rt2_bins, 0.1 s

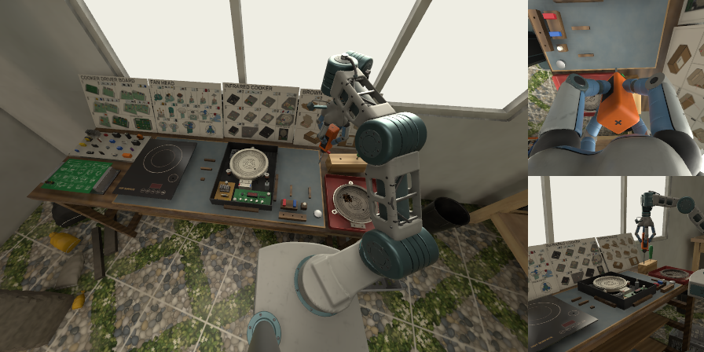R 557 -65 271, 1 -4 -100, 64 -77 4, 35, tips 0 -25 156, 28 0 156, 0 29 157, -26 0 157. Base. Head 3 55. Camera 12 167 762, 57 3 -82, 5 -100 0

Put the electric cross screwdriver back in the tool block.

0 129 114 128 127 128 100 223 128 128 128 128 128 128 128 128 128 128 128 128 128 128 128 128 128
